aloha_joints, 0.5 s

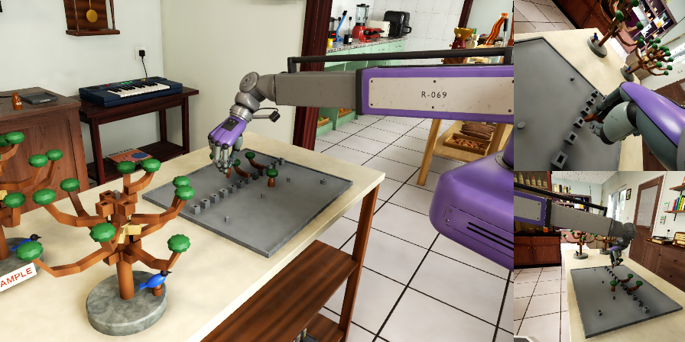R joints -12 80 207 38 -82 -105, 683 248 96, 10 3 -99, -33 94 0, 7, tips 16 37 122, 24 60 122, 7 58 123, -8 29 64, -17 31 57. Torso joints 706. Base. Camera -132 765 531, 72 -55 -42, -59 -81 5
[-0.210, 1.399, 0.207, 0.658, -1.425, -1.841, 0.08, 0.016, 0.037, 0.122, 0.024, 0.060, 0.122, 0.007, 0.058, 0.123, -0.008, 0.029, 0.064, -0.017, 0.031, 0.057, 0.706, 0.000, 0.000, 0.000]

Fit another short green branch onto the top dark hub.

[-0.374, 1.507, 0.169, 0.650, -1.413, -1.644, 0.00, 0.017, 0.053, 0.115, 0.023, 0.053, 0.120, 0.006, 0.047, 0.118, -0.008, 0.029, 0.063, -0.017, 0.031, 0.057, 0.706, 0.000, 0.000, 0.000]
